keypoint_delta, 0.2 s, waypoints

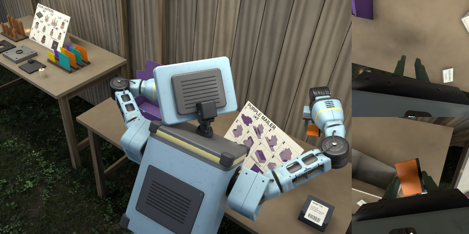R 691 1023 1219, 19 98 5, 93 -16 -34, 58. L 70 1161 1382, 0 100 1, 84 0 -54, 25. Base. Camera 1324, 2 62 78, 100 -4 0

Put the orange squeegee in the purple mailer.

R458475513505499501495501499 L500500500 B500500500
